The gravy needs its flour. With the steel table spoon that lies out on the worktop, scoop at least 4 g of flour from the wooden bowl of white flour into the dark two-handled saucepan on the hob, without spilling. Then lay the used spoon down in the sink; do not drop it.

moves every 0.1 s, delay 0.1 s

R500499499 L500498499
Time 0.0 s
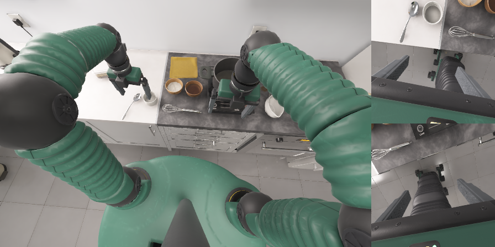C567 R539623312500600500598500482110e549538236 L446638342500600500598500482110e452541269

B502503501
B506512503
B511523505
R495499502 B516534508
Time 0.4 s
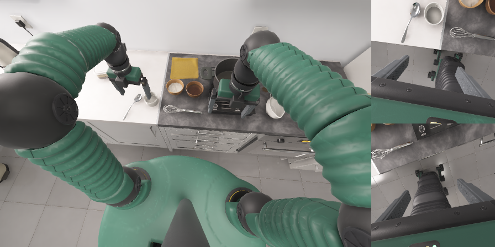C566 R537623313499600500598501482110e545539238 L445637343499600500598501482110e448541271

L491503503 B521543510
B524550512
B526554513
R497498499 L497499499 B527555513
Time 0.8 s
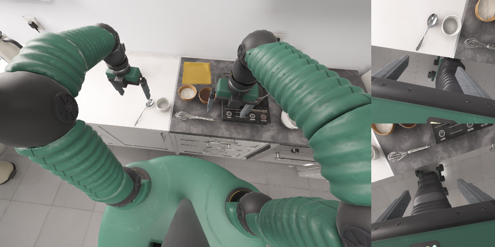C567 R537623312500600500598500482110e547538237 L444638342500600500598500482110e450541270

B527554513
B525551513
B523546511
B519538509
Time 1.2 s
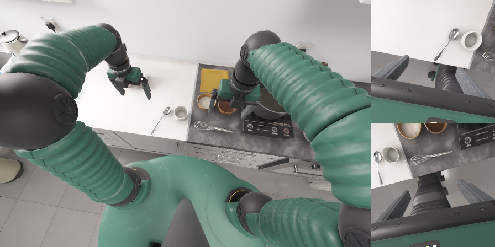C567 R539623312500600500598500482110e550538235 L446638342500600500598500482110e453541268

B514529507
B509518505
hold
hold
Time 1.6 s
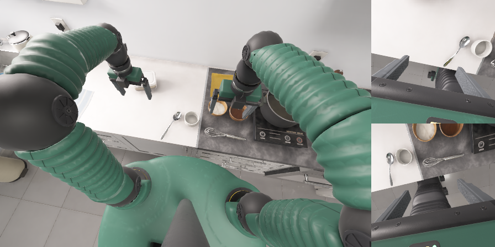C567 R541623311501600499598499482110e553538234 L448638341501600499598499482110e456541267

hold
hold
hold
hold
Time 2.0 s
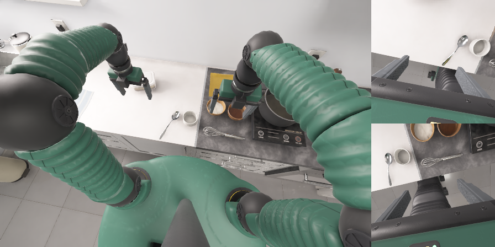C567 R539623312500600500598500482110e548538236 L446637342500600500598500482110e451541270

hold
hold
hold
hold
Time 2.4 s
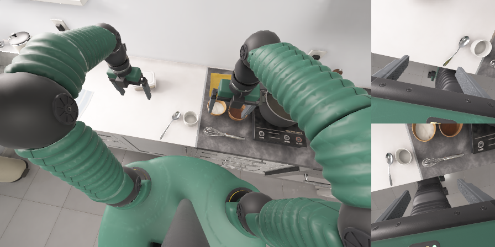C567 R539623312500600500598500482110e549538236 L446638342500600500598500482110e453541269

R501499499500499500500 L501497497
R497502501500496500500 L497494492
R492506502500492499496 L491490485
R489509502500487499500 L485485477
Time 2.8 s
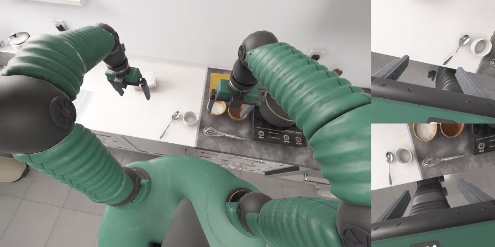C567 R537624313501600499599499488106e549539237 L444636339500600500598500482110e452540266

R488511503500484499500 L482482471
R488513503500482499497 L481480469
R488513503500481498495 L480480468
R488513504500481498500 L480480468
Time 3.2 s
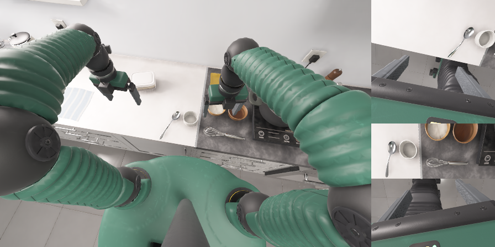C567 R532630315503600499599497513101e548539243 L436628327500600501598500482110e452538253

R488514504499481499497 L481480469
R488514504499481499500 L482481471
R488513504500481499497 L484483474
R488513505501481499500 L488487480
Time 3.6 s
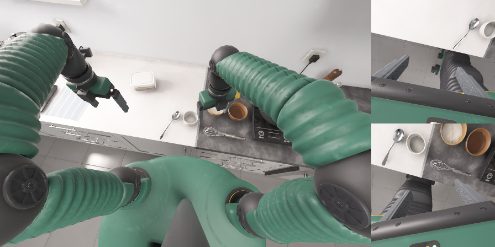C567 R527636317506600499591495541095e547540249 L428621316500600501598500482110e453539242

R488514504500482499500 L492491486
R488514504500481499500 L497495492
R488514504500481498495 L499497497
R488514505500481498500
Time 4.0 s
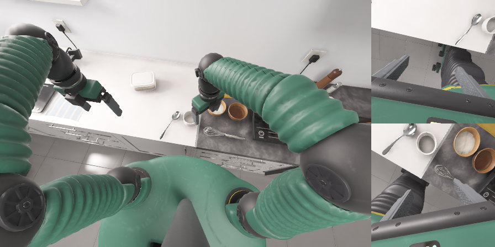C567 R521643319508600500576494564090e546542255 L426619312500600500598500482110e454539240

R488513504500481499497
R488513504500481499500
R488513503500482499500
R488513504500482499500
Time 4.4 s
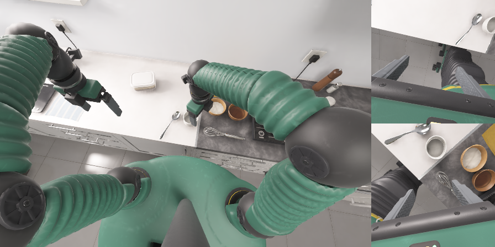C567 R516649322510600502556493583087e544544261 L426619312500600500598500482110e454539240

R488513504500481499495
R488514504500481498500
R488514505500481498497
R488514505500481499500
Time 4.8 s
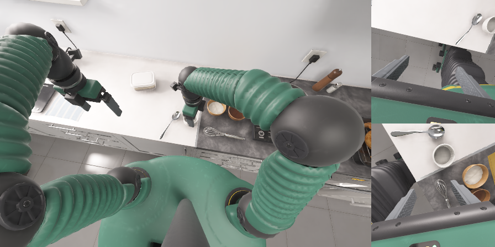C567 R510655324512599504530493595079e542547267 L426619312500600500598500482110e454539240

R487514504500481499497
R487514504500481499500
R488514504499481499500
R487515504500482499500
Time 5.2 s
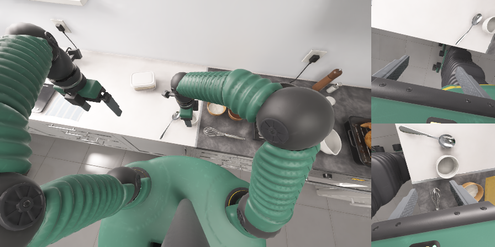C567 R505662326512599506502494600076e540551273 L426619312500600500598500482110e454539240

R487515505500482499495
R487515505500481499500
R487515505500481499497
R486516505500481499500
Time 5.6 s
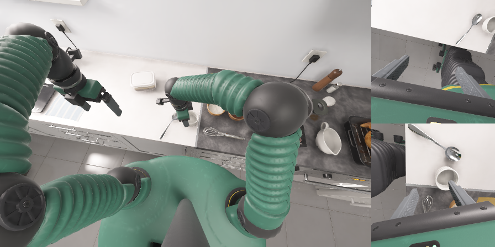C567 R499669329512599508475495597068e537556279 L426619312500600500598500482110e454539240

R486516505500481498497
R486517505500481498500
R485517505500481499497
R485518505500481499500
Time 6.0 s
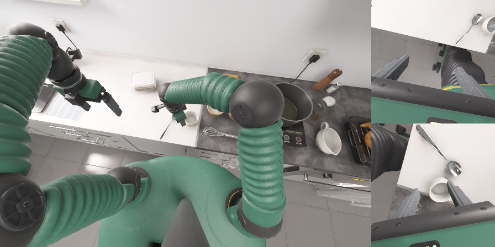C567 R492677332512599511449497586062e533562285 L426619312500600500598500482110e454539240

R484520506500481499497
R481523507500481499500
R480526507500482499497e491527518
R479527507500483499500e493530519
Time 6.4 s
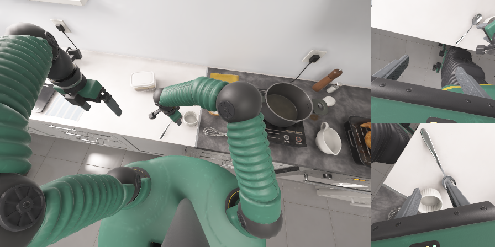C567 R485687335511599513427499568056e529572291 L426619312500600500598500482110e454539240

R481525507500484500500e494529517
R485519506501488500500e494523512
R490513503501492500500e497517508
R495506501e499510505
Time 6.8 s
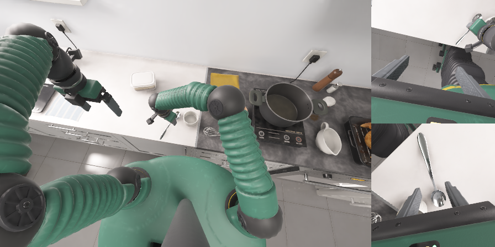C567 R478697337510599514416501554056e526582297 L426619312500600500598500482110e454539239

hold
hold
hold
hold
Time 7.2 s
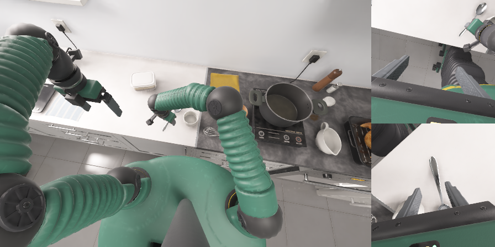C567 R477697338509598515415500553056e526583297 L426619312500600500598500482110e454539240

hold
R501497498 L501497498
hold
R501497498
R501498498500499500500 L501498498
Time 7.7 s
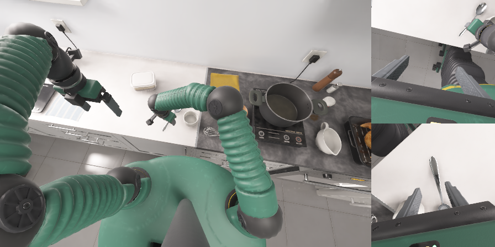C567 R477697337509598515415500553056e527583297 L426619312500600500598500482110e454539239

hold
hold
R504498510
R508498522500500500495
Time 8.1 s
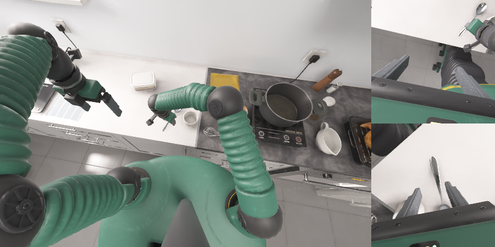C567 R478697339509598515415500553056e527583298 L426619312500600500598500482110e454539239

R510499529
R510502528500500500489
R507508519
R504513508501500500490
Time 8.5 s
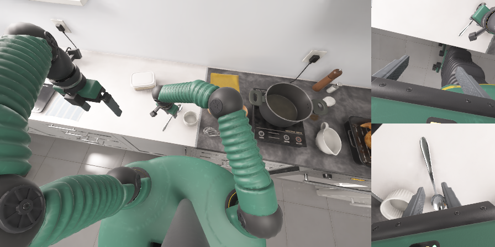C567 R481698350509599514415501553040e528589301 L426619312500600500598500482110e454539239

R502515502
R502513501
R501508500
hold
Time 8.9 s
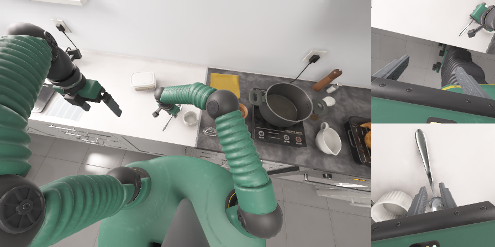C567 R482704351509598515415500553030e528593302 L426619312500600500598500482110e454539239

hold
R501498498500500500470
hold
hold
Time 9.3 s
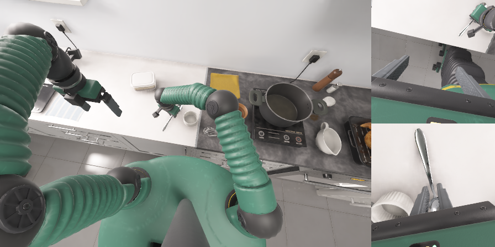C567 R482704351509598515415500553008e527593302 L426619312500600500598500482110e454539239

hold
hold
hold
R503486500500502501500
R505473501499505502500
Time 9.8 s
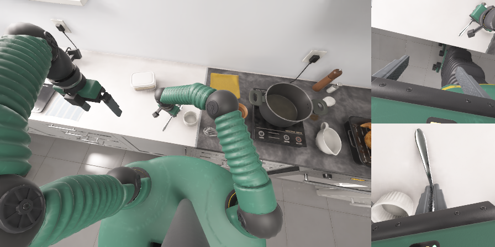C567 R482703351509599515416500554007e528592301 L426619312500600500598500482110e454539239

R508462502497510503500
R511459502495513504500 L502498498
R515464504495515506500
R517473505494516507500
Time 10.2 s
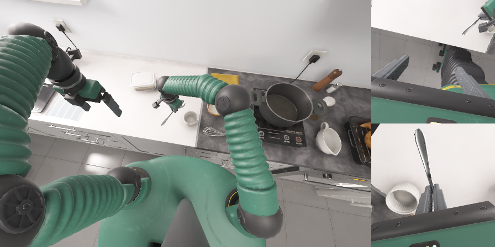C567 R486688353505600508426498567007e535584300 L426619312500600500598500482110e454539239

R519481506494516508500
R520485506495516508500
R521488506495517508500
R521490506495517509500
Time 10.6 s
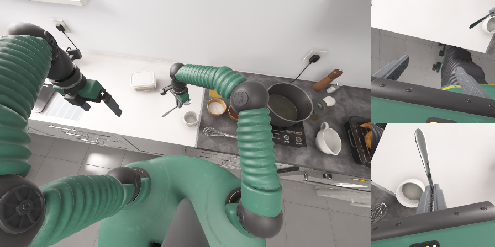C567 R494681356494600501445497583007e545582301 L426619312500600500598500482110e454539239

R522492506495516509500e528504503
R522492506495516508500
R523493507496517508500
R524494507497517508500
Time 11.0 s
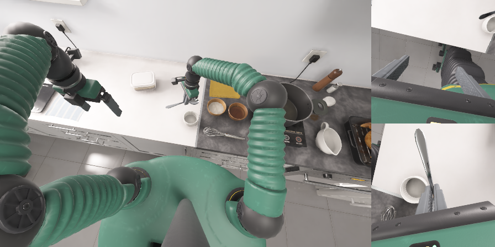C567 R503678359482598497467497594007e556582301 L426619312500600500598500482110e454539239

R524496507497517508500
R525496507498517508500
R526497507499517508500
R527498507499517508500
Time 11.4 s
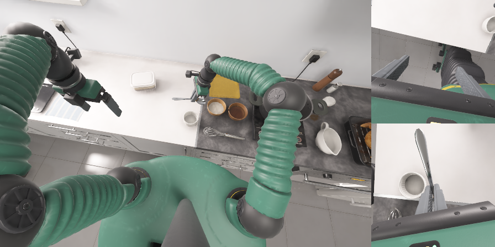C567 R513677362470595500492498600007e567581299 L426619312500600500598500482110e454539239

R527499507499517507500
R527499506500518507500
R528499506501518506500
R528500506501518506500
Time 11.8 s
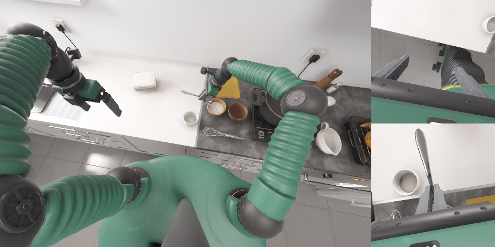C567 R524678366461592509519499598007e577580295 L426619312500600500598500482110e454539239

R526500505501516506500
R524500504501514505500
R518500503500511504500
R513499502500508503500
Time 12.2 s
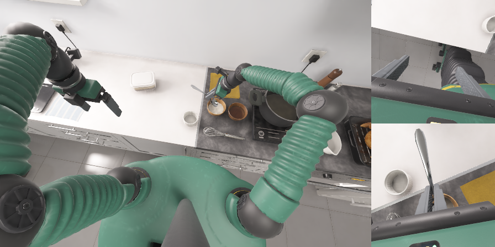C567 R534678368457589518539500592007e584579291 L426619312500600500598500482110e453539239

R506499500
hold
hold
hold
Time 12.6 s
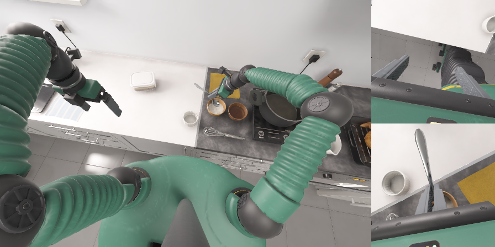C567 R536679368457588519542501591007e585580290 L426619312500600500598500482110e453539239

R500498499500501500500
R499499499
hold
hold
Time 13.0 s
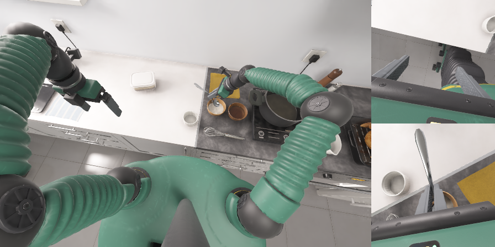C567 R535679369457588520542501591007e585579290 L426619312500600500598500482110e453539239

R500498499
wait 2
R499500499502499504500
R497502499504499508500
R497503499505500511500
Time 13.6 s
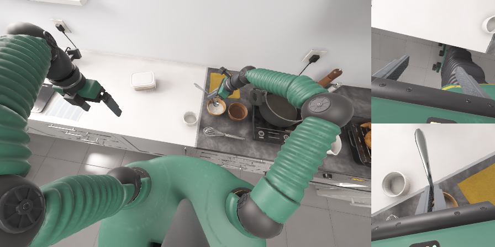C567 R535680369452585521542501591007e589582290 L426619312500600500598500482110e454539239

R497505500506500513500
R498509500506500513500
R499511499505500511500
R501513498
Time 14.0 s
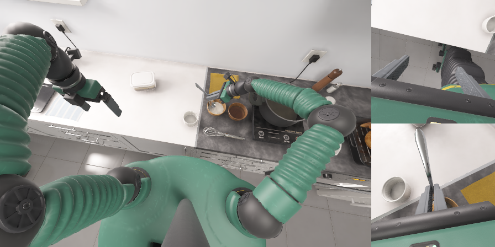C567 R533684369439574527541501591007e599593287 L426618312500600500598500482110e453539239

R503514497501501500500
R505511496498501494500
R506508495495500489500
R506507495493499486500
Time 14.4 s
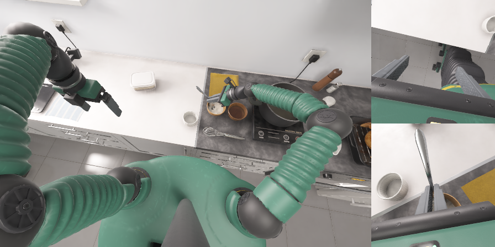C567 R535689368443578526542500591007e597592289 L426618312500600500598500482110e453539239

R506508496493500484500
R504508498493500483500
R502508499492500483500
R501508499492500483500
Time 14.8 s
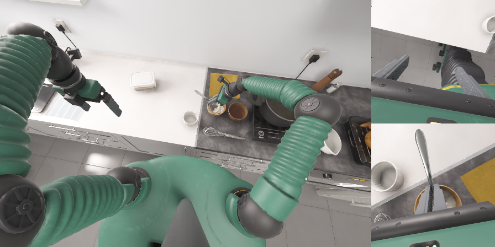C567 R538693367463591516542501591007e582585295 L426619312500600500598500482110e453539239

R501507499493500482500
R500503499493500482500
R500499500493500482500
R499495500492500483500
